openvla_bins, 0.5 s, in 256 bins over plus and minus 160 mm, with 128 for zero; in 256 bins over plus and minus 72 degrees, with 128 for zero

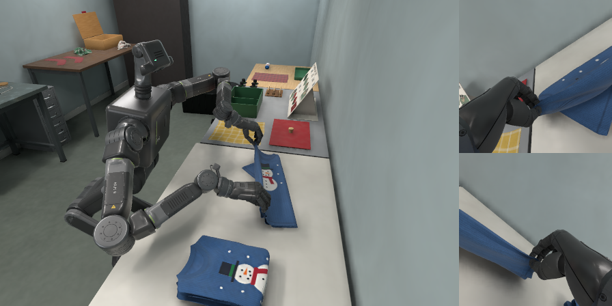R 113 180 957, 52 72 46, 86 -44 -28, 0, tips 16 45 122, 21 59 126, 4 57 125, -12 51 122, -27 52 109. L 121 -47 1316, 26 82 51, -97 22 14, 0, tips 16 -45 122, 19 -59 125, 4 -57 125, -12 -53 122, -28 -54 109. Base. Camera 747, 1 -85 -53

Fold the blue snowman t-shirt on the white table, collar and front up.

119 145 140 128 131 124 0 128 128 128 128 128 128 128 128 128 128 128 128 128 128 128 115 144 138 128 128 128 0 128 128 128 128 128 128 128 128 128 128 128 128 128 128 128 128 128 128
